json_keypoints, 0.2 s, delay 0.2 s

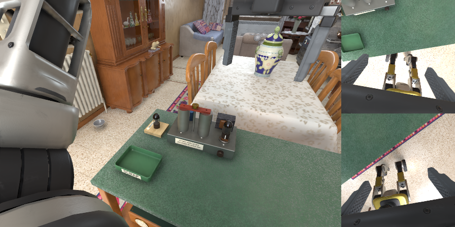R 369 -162 1257, 0 0 -100, 0 -100 0, 110. L 404 151 1211, 2 -3 -100, -1 -100 3, 110. Base. Head 45 35. Camera 101 62 1301, 57 58 -57, 71 -70 0
{"right": {"points": [369.2, -161.8, 1377.0, 369.3, -96.8, 1257.0, 369.3, -226.8, 1257.0]}, "left": {"points": [401.9, 155.2, 1330.9, 404.0, 86.3, 1213.1, 404.7, 216.2, 1208.9]}, "base": [0.0, 0.0, 0.000], "head": [0.793, 0.611]}

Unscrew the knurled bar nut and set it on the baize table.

{"right": {"points": [369.7, -161.6, 1377.0, 369.7, -96.6, 1257.0, 369.7, -226.6, 1257.0]}, "left": {"points": [490.6, 221.7, 1294.1, 500.7, 144.6, 1182.0, 497.9, 273.8, 1168.2]}, "base": [-0.1, 0.0, 0.000]}
